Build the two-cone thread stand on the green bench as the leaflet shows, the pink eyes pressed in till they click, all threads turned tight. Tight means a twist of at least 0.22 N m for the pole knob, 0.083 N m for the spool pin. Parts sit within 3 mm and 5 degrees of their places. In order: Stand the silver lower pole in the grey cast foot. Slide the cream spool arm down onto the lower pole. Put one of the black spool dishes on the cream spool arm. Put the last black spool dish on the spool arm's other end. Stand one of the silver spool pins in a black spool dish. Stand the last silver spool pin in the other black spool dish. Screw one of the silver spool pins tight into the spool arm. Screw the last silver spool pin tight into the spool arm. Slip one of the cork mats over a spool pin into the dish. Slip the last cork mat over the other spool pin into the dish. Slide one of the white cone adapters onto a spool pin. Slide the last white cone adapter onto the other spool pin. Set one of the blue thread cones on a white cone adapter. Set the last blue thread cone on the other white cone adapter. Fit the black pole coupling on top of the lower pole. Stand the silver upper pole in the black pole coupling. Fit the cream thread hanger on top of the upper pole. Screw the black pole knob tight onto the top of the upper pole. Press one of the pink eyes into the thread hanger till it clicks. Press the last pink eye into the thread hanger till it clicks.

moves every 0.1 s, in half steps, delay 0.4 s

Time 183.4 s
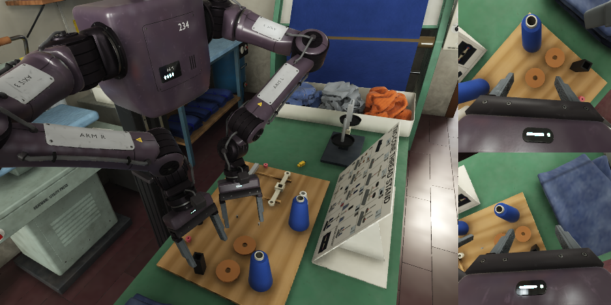C534 R477643359530591470429500429086e413539330 L497658392507591459401501484086e550561460

L496564501
L499554503
L499536503
L499520503498500501460
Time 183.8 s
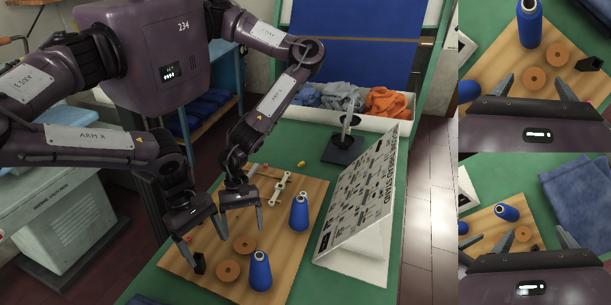C534 R477643359530591470429500429086e413539330 L497669392507591458401500484086e547567459

L501508504498502501460
L501502504500500500460
hold
L499498503500500500500
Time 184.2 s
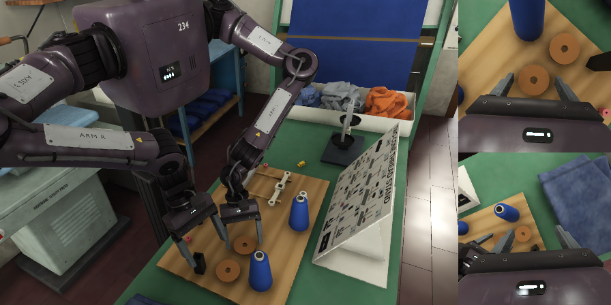C534 R477643359530591470429500429086e413539330 L496681391507591458401500485086e543573457

L499498503500500500460
L499498503500500500460
L499498503500500500490
L499498503500500500490
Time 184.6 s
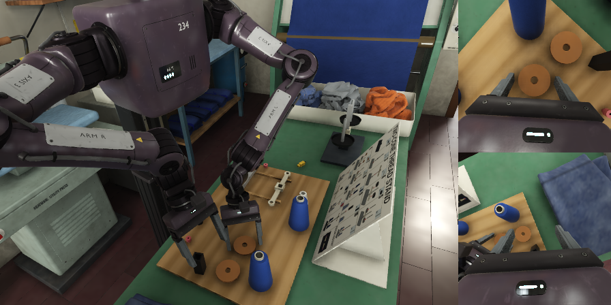C534 R477643359530591470429500429086e413539330 L496683392507591458401500485084e543573458

L499490503500500500490
R500504506 L503480501
R509530520e522536501 L521456499
R519558535e536570506 L544434497
R525570544e553572510 L569426492
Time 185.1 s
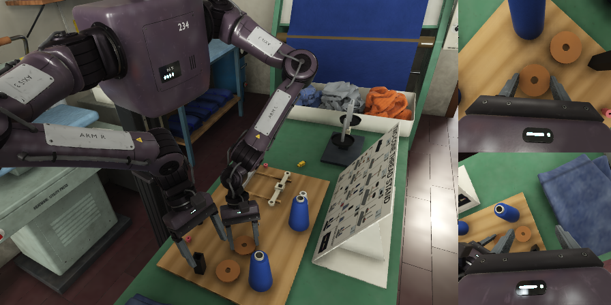C534 R477643359530591470429500429086e413539330 L496683392507591458401500485064e543573457

R525570544 L589424493
R521558539500502500500 L596424499e540430545
R514544531 L596424507e536430553
R508528521 L594426519500498500500e532436563
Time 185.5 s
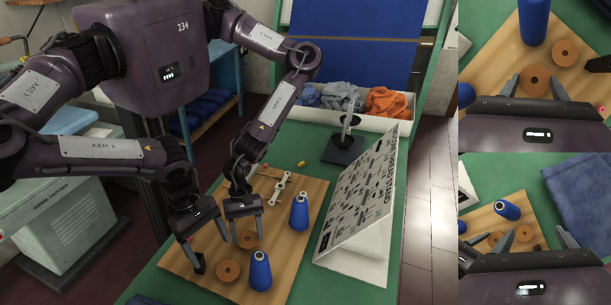C534 R479650363530591470429500429086e418547330 L500673391507591458401500485064e548567460

R504514511 L592428530e526440571
R500504506 L591428539e521444582
L589430546e511450583
L590430548e505456583
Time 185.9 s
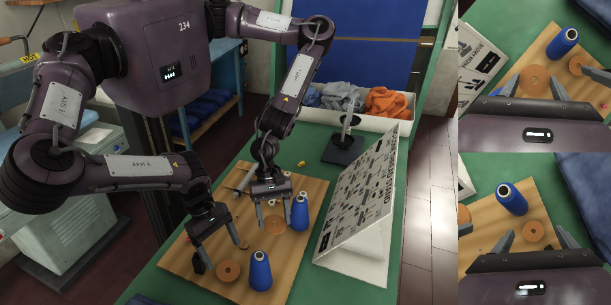C534 R484663370529591470429500430086e429558333 L521657390506591458401500485064e556553470

R500498500 L587434547e498462577
L574442539e494466560
L556456531
L535472519
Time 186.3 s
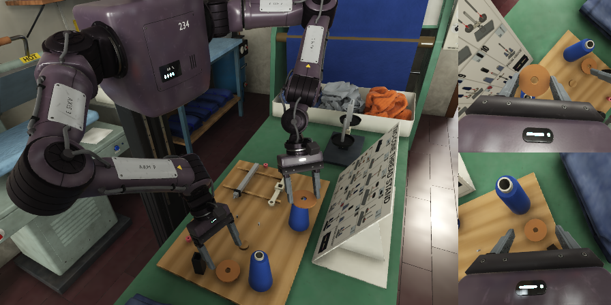C534 R484665372529591470429500430086e431560334 L542641398507591458401500484064e561540488

L519484510
L507494506
hold
L498498501
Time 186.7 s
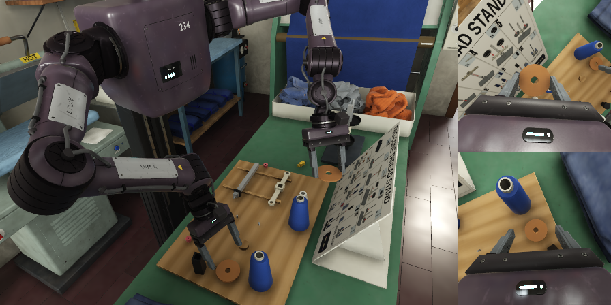C534 R484665372529591470429500430086e431560334 L558629407507591458401500484064e560533503

hold
hold
hold
hold
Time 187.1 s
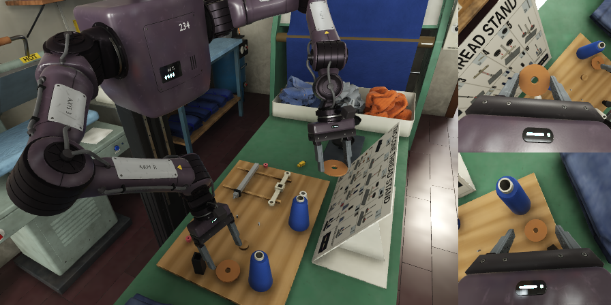C534 R484665372529591470429500430086e431560334 L561627408507591458401500484064e559532505

R497500499 L496498499
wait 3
R497532499497500499500
R497566499e513530512
R498572501e507538514
R498558501e498536513
